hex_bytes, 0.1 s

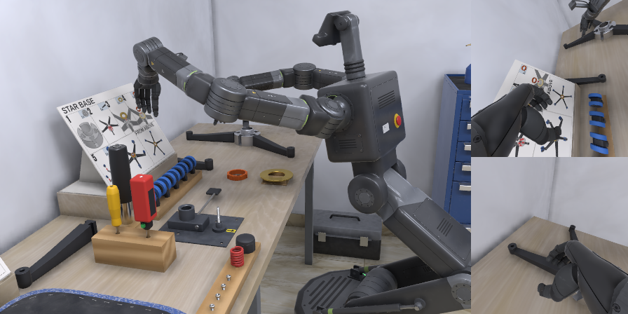R -100 475 1920, -46 88 10, 22 0 97, 49, tips 15 15 124, 21 79 126, 4 79 126, -12 79 121, -28 81 110. L -280 312 1427, -2 100 -3, 31 -2 -95, 49, tips 15 -14 124, 20 -78 125, 4 -79 125, -12 -79 121, -28 -81 109. Base. Camera 591, -1 32 95, 100 4 0

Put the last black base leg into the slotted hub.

7FD8098008008008007CC8008008008008008008008008008008008008008008008087FB7FB8008008007D78008008008008008008008008008008008008008008007939627FC
